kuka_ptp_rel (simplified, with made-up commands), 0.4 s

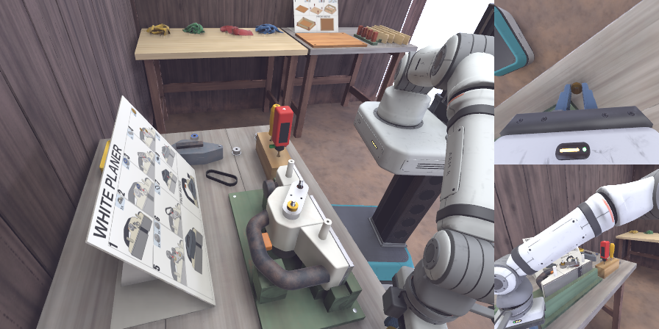R joints -67 65 53 0 62 83, 338 665 24, 0 -1 -100, 28 96 -1, 21. Torso joints 519. Base. Camera 620 842 537, -3 -78 -63, -100 0 4

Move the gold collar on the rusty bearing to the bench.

PTP_REL {A1 -0.03, A2 1.42, A3 -0.27, A4 0.13, A5 -1.19, A6 0.28}
GRIP(0.0)
